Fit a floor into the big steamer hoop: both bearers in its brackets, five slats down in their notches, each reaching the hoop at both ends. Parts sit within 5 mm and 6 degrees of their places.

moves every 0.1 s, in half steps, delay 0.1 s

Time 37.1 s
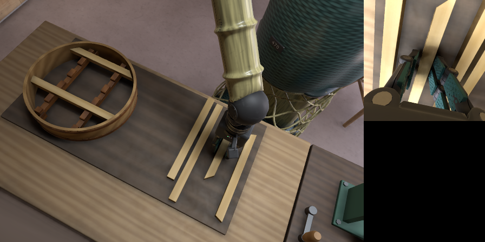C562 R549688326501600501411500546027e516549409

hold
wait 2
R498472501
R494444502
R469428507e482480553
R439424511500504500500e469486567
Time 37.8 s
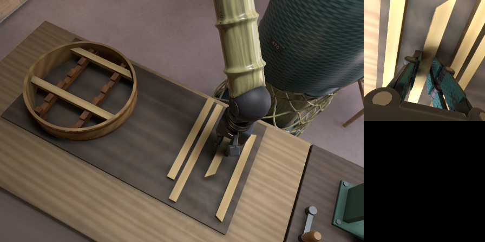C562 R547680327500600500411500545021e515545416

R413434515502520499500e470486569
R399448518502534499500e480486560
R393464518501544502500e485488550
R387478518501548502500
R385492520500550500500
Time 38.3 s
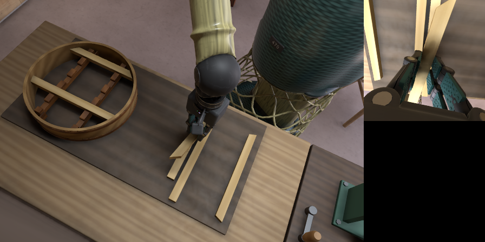C562 R525666330501600501424500565021e509543430

R385500518501550502500
R385502518501550502500e485508519
R385504520501548502500e480512518
R383506521501548502500e482512511
R385504520501550502500e485512506
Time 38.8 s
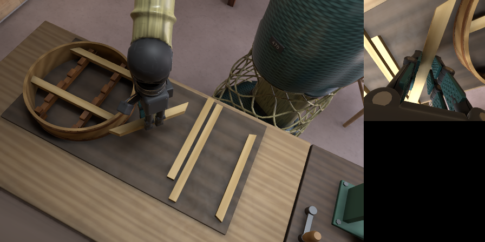C562 R492665335501600500462500592021e504544437

R387502518501550502500e484514502
R387502518501548502500
R385504520501548502500
R385504520499550502500
R387502520499550502500e477528494
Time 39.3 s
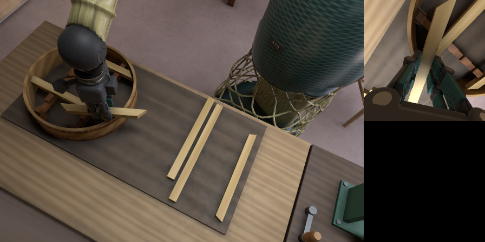C562 R457667341501600500513499599021e498550437

R391502519501546502500e475532493
R409504516501532502500
R434502510501518502500
R466500505
hold
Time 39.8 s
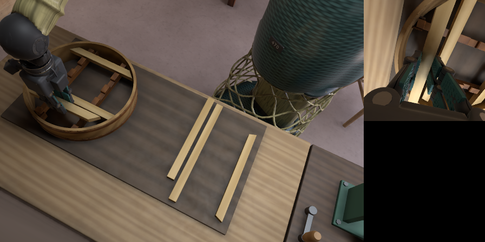C562 R434667345501600500543499590021e492557436

hold
R502500499500500500500
R502502499
R501516498
R500528494
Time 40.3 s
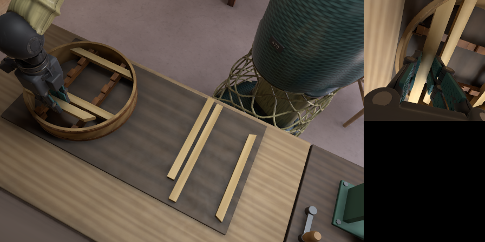C562 R432668345501600500543500590021e492557436

R498534492500502500500
R498530494
R499524496
R499518498
R500516500
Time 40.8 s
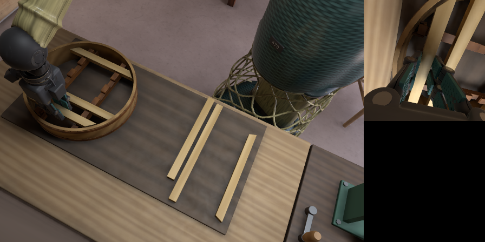C562 R432675344501600500544500590021e491561432

R502514499e493508504
R502508499e493506504
hold
hold
hold
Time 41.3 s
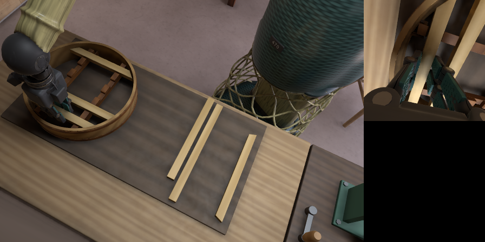C562 R432678344501600500544500590021e489562432

R500502500500500500510
hold
hold
hold
R504482499
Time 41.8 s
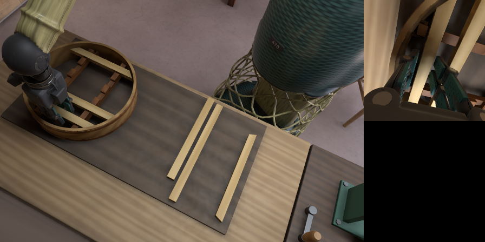C562 R432679344501600500544500590031e489563432

R510456497
R535440490500492500500
R571442478500480500500
R599460468500468500500e533460507
R614486463500460500500e527470501
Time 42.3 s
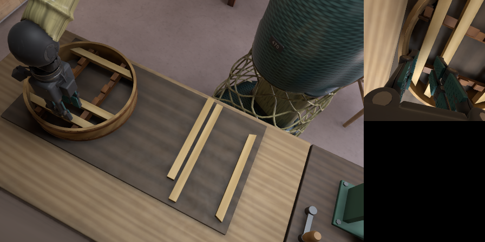C562 R443667340500600500534500594032e495555434

R619504464500456500500e523478493
R619506464500454500500e521482488
R621506463501454498500e520486484
R620508462501454498500e521490479
R618510462499454498500e520492476
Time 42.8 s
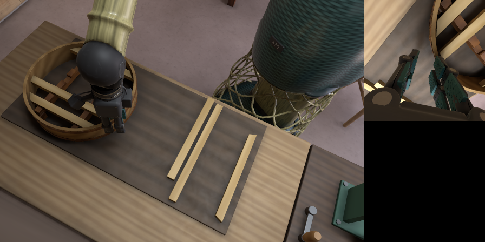C562 R479668330500600500488500599032e503548430

R619512464499456498500e518496474
R619514464500456500500e518498468
R619516464500454500500e519502463
R619516464499454498500e520504459
R619516464499456498500e519508457
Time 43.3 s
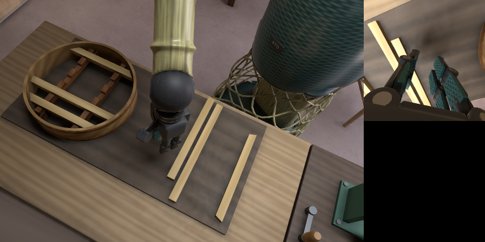C562 R509671321500600500450500587032e508547423

R618516462499456498500e522510452
R618516462499454498500e523512450
R619514464500454500500e524514447
R617514465500456500500e526518445
R603514468499464498500
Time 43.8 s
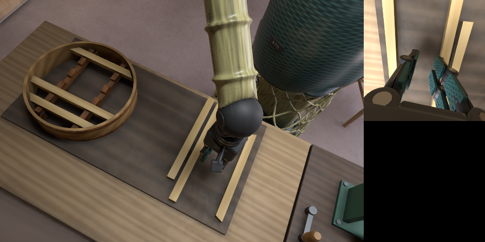C562 R542676312500600501418499557032e516549409

R582512474499476498500
R554506485499488498500
R523502493
hold
hold
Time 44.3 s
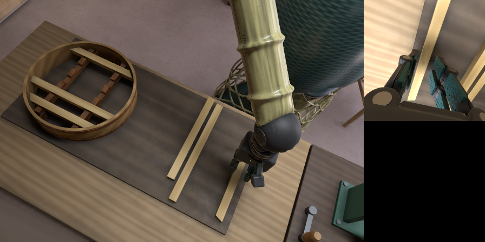C562 R557678307500600501410500544032e522551399

R500500500
R500512500
R500536500
R500548500e500522477
R499544498e498520480
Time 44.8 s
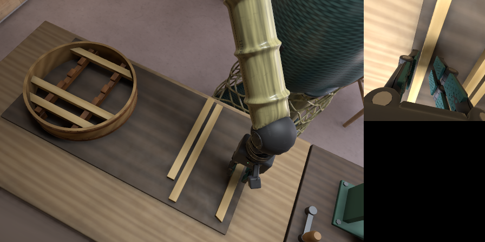C562 R557683307501600501410500544032e522553398

R498528501e501512487
Re500504494
hold
hold
R500500500501500502468
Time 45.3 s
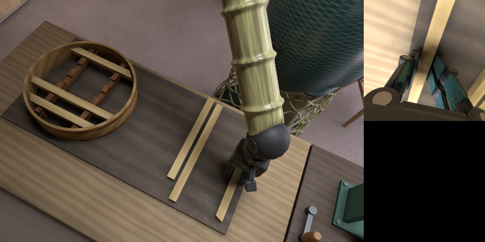C562 R557688307501600501410500544032e522555395

hold
R502500499500500500500
hold
hold
hold
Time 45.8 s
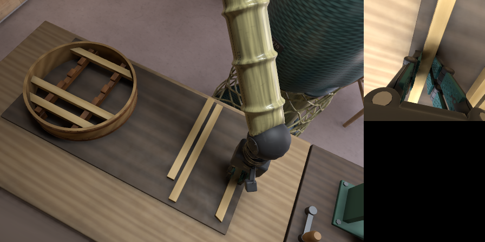C562 R557688307500600501410500544021e523555395

R498470501
R493440504e491478536
R463426525e474470562
R432430546500504500500e461468582
R413440558499520498500e461466590
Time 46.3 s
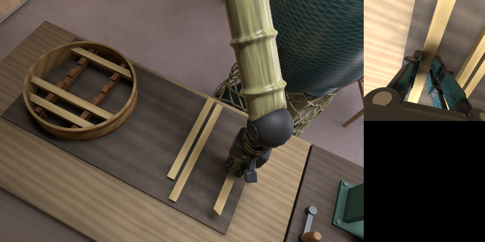C562 R552676310500600500410500544021e520551402

R404452565502536499500e471466589
R399464568502544501500e479468585
R397474569502548499500e483470580
R395486569500550500500e485476573
R394496572501550502500e486482566
